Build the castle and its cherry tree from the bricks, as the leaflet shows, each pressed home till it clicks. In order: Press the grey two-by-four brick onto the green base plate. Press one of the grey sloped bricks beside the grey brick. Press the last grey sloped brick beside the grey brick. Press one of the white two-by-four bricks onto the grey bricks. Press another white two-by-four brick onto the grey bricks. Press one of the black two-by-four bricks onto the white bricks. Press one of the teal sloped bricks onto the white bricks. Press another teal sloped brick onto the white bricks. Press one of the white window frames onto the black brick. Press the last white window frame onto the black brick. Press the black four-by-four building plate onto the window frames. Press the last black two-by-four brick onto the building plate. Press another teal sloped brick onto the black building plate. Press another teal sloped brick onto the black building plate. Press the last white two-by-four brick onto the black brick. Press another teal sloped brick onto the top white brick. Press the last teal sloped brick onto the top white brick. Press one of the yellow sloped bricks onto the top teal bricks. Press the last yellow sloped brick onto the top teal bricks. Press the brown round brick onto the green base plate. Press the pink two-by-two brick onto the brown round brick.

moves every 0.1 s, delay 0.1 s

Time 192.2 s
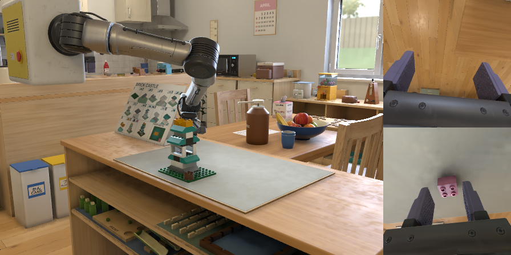C512 R494593606489599511427500431047e509503532 L363523731500600500562500422094e289489699

hold
hold
R500503501
R500507501
R499513502
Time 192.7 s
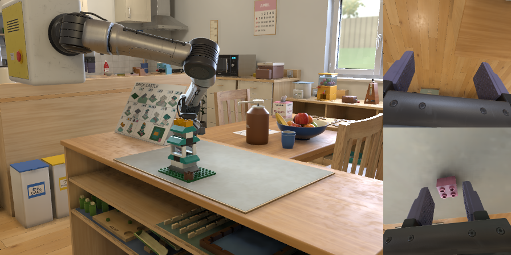C512 R493594606489599511427500431047e508504532 L363523731500600500562500422094e289489699

R498517502500500500472
R498515502
R499510501
R500504500
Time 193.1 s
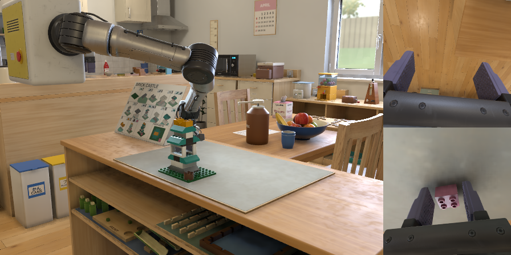C512 R493600607489599511427500431047e508508534 L363523731500600500562500422094e289489699

R500502500
hold
hold
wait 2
R500494500
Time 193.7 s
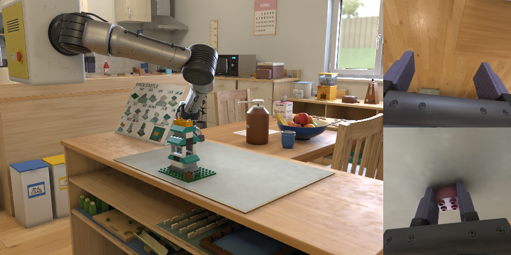C512 R493600607489599511427500431030e507509535 L363523731500600500562500422094e289489699

R503486498
R513477492e504483486
R523473483e504480477
R532475473e503479469
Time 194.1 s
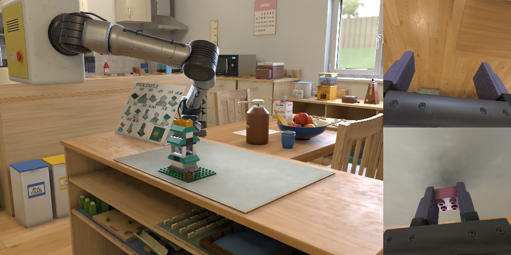C512 R496594605489599511427500431030e508505532 L363523732500600500562500422094e289489699

R535481467e501482465
R535486462500501500500
R532488459
R528490456
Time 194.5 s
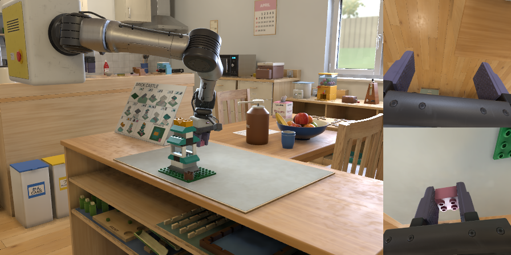C512 R510586591489599512427500432030e509498518 L363523731500600500562500422094e289489699

R525492453
R521493451
R516493449
R509494448500501500500e484492459
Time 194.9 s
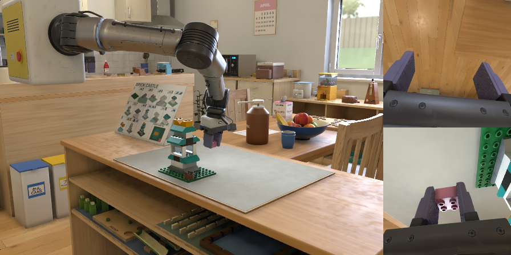C512 R519583571489599512427500432030e505495501 L363523731500600500562500422094e289489699

R503496447e481492458
R496498447e478493458
R489499448e475495458
R481501451e473493459
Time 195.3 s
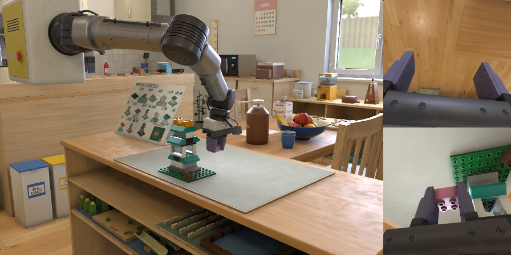C512 R520581549489599512426500432030e497492483 L363523731500600500562500422094e289488699

R474503454
R467506461
R462510469
R466515485
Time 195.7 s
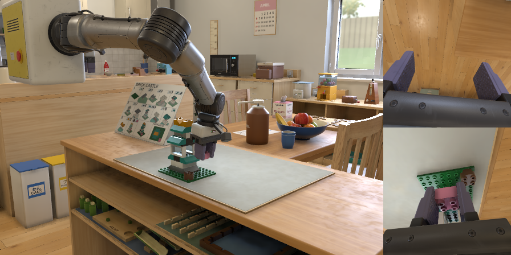C512 R508583532490599512426500433030e485490468 L363523731500600500562500422094e289488699

R474517497
R485515504
R493511504
R499505502500501500500
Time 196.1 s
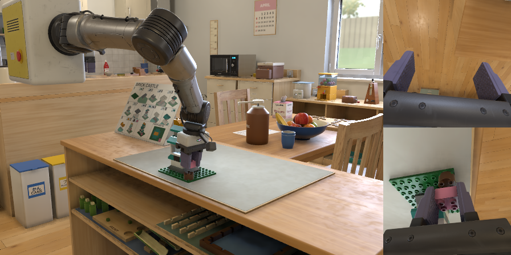C512 R499589530489599512426500432030e483491465 L363523731500600500562500422094e289488699

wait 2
R500500500
hold
R500504500500499500500
R500508500
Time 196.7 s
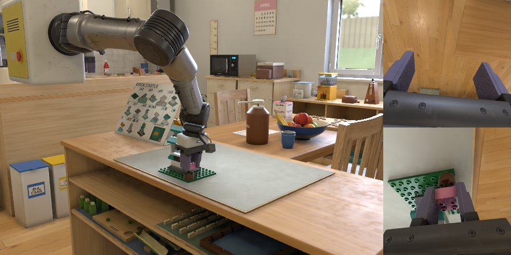C512 R499590530489599512426500433030e484491466 L363523731500600500562500422094e289488699

R500509500
R500507500
hold
R499501501
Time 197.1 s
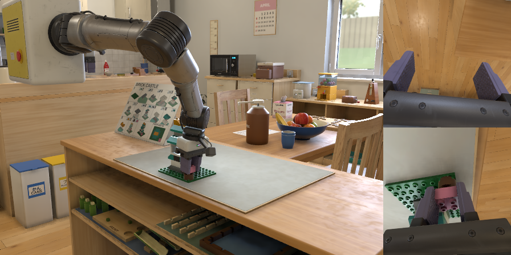C512 R499593530489599512426500433030e485492467 L363523731500600500562500422094e289488699

R499501500
R499501499
R501501498
hold
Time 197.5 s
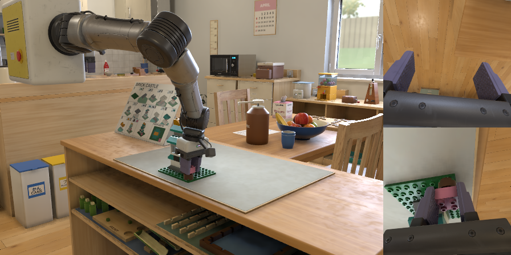C512 R499593530489599512426500433030e485492468 L363523731500600500562500422094e289488699

R501501500
R501501501
R500503501
R499506501
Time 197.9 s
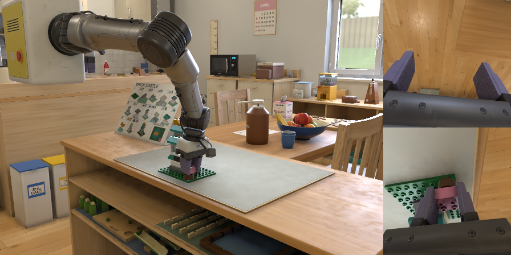C512 R499593530489599512426500432030e485492468 L363523731500600500562500422094e289488699

R498508500
R497509500
R497508500
hold
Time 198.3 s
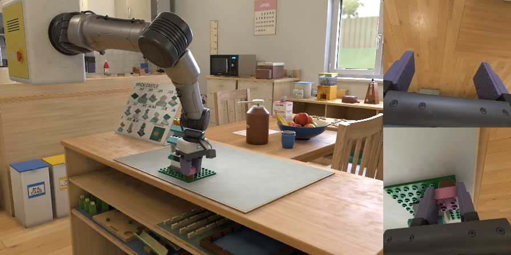C512 R499594530489599512426500432030e486492468 L363523731500600500562500422094e289488699

hold
R499504500
R500501500500500500511
R500500500
hold
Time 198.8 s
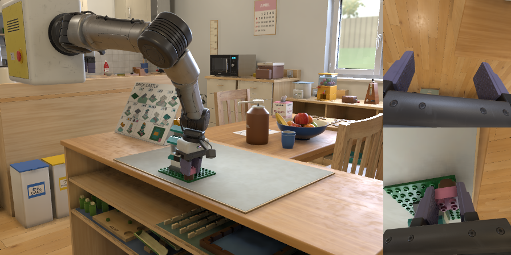C512 R499594530489599512426500432030e486492468 L363523731500600500562500422094e289489699

hold
R501499501
R501492500
R501483499
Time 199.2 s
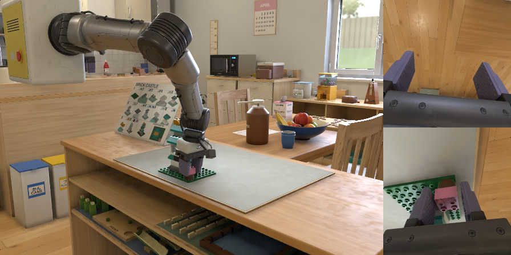C512 R499594530489599512426500432041e486492468 L363523731500600500562500422094e289488699

R503468496
R507457492499500499540
R515453483497500497540
R522457474496500497540
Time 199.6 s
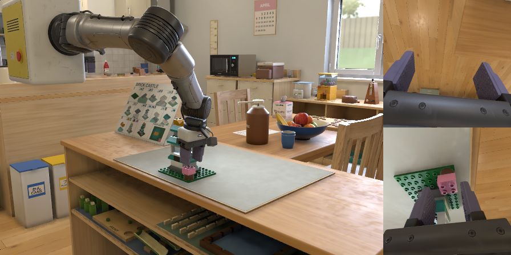C512 R500582529490599511426500432041e480489462 L363523731500600500562500422094e289488699

R528464467496500497540
R533470462496500496540
R534478460495500496540
R533483461495500496500e487500493
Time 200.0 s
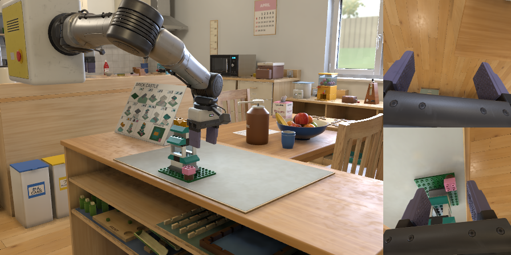C512 R511567516495600506426500432063e470486454 L363523731500600500562500422094e289488699

R525490470496500497500
R516495481497500498500
R508499491
hold
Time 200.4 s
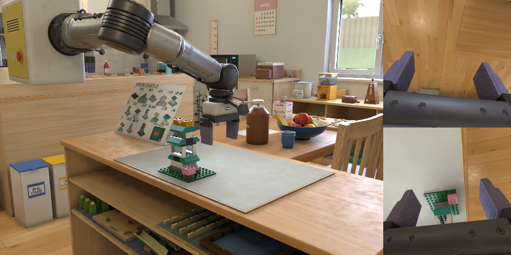C512 R521562504499600501426500432094e466486451 L363523731500600500562500422094e289489699

R500500500500500499500
hold
R500500500
hold
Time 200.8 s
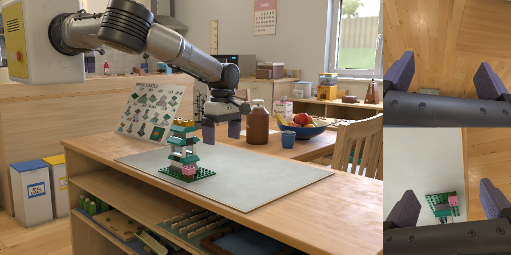C512 R522562503500600500426500432094e466486451 L363523731500600500562500422094e289488699

hold
hold
hold
hold
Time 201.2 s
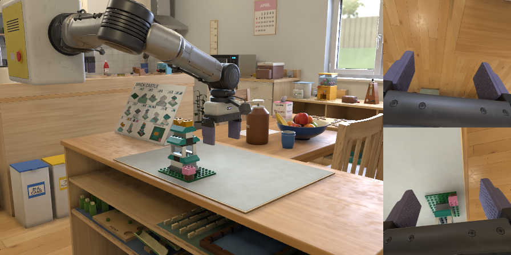C512 R522562503500600500426500432094e466486451 L363523731500600500562500422094e289488699

hold
hold
hold
hold
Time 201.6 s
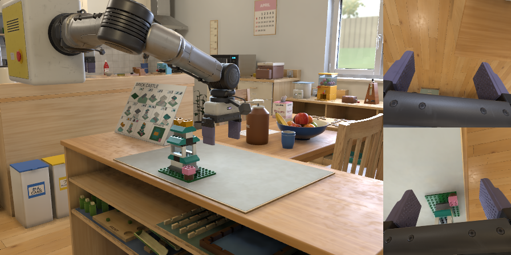C512 R522562503500600500426500432094e466486451 L363523731500600500562500422094e289488699

done
